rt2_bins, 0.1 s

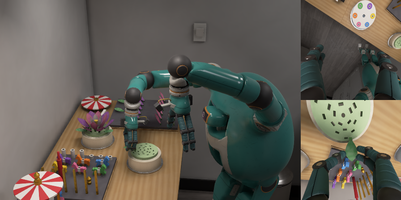R 510 -107 118, 17 12 -98, 0 99 12, 24, tips 0 -20 145, 12 22 146, -12 20 146. L 489 375 440, 0 1 -100, 0 -100 -1, 126, tips 0 75 145, 12 -74 147, -12 -74 147. Base. Camera 983 1431 1148, -32 -84 -45, -93 36 -2

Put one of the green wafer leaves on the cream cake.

0 128 125 128 129 128 127 236 128 128 128 128 128 128 128 128 128 128 128 128 128 128 128 0 128 128 128 128 128 128 128 128 128 128 128 128
